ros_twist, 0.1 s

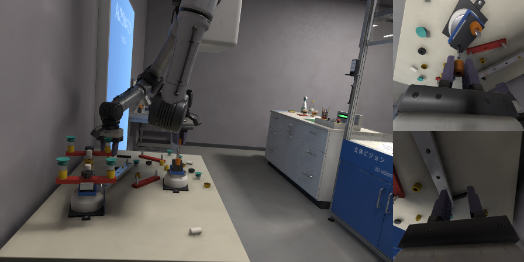R 331 -139 99, 0 0 -100, 97 -24 0, 33. L 50 -88 181, 0 0 -100, 90 43 0, 19. Base. Camera 134 1086 439, -13 -98 -18, -99 11 10

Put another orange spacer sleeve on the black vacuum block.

right_twist: {linear: {x: 0.000, y: 0.000, z: 0.000}, angular: {x: 0.00, y: 0.00, z: 0.00}}
right_gripper: {position: 0.033}
left_twist: {linear: {x: 0.002, y: -0.002, z: -0.048}, angular: {x: 0.00, y: 0.00, z: 0.00}}
left_gripper: {position: 0.000}
cmd_vel: {linear: {x: 0.000, y: 0.000}, angular: {z: 0.00}}
